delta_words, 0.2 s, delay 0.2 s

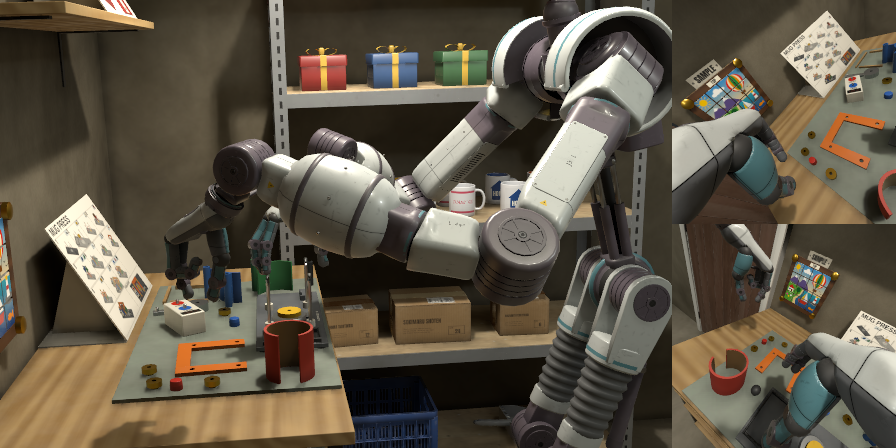R -101 431 1605, 7 98 -18, -94 1 -34, 105, tips 21 -5 154, 33 121 155, 9 121 154. L -250 406 1343, 1 100 0, 93 0 -36, 14, tips 21 -34 153, 23 -83 155, 9 -54 92. Base. Camera 623, -1 22 98, 100 3 0

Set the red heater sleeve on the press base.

R left 3 down 22 near 114 tipaway 8 cw 12 tipleft 2 open 1t500499500i500501500m500500500 L right 1 up 1 tipleft 1 close 1t500500500i500500500m500500500 B500500500
